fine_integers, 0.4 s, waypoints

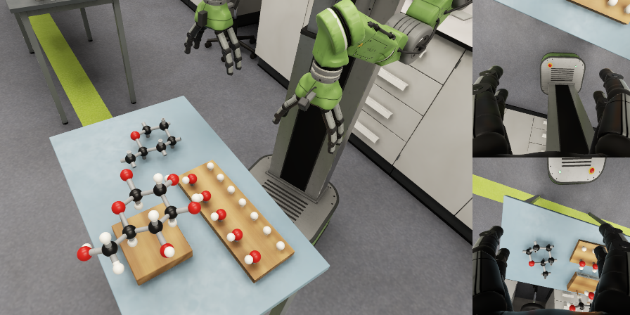R 328 -200 239, 1 0 -100, 0 100 0, 126, tips 18 -74 147, 18 74 147, -18 74 147, -18 -74 147. L 366 123 198, 0 0 -100, 0 -100 0, 126, tips 18 74 147, 18 -74 147, -18 -74 147, -18 74 147. Base. Camera 961 309 716, -58 -36 -73, -60 80 8
32823,-19975,23866,2,31358,-46,12610,1842,-7381,14669,1842,7364,14674,-1842,7364,14674,-1842,-7362,14674,36565,12330,19765,31384,-4,32,12610,1842,7400,14657,1842,-7408,14653,-1842,-7408,14653,-1842,7408,14653,0,0,0

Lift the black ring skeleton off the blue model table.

33222,-20211,23674,1,31385,2,12610,1842,-7381,14669,1842,7362,14675,-1842,7362,14675,-1842,-7362,14675,36963,12113,19644,31417,-1,-11,12610,1843,7401,14657,1842,-7408,14653,-1842,-7408,14653,-1842,7409,14653,4023,-2744,-1698
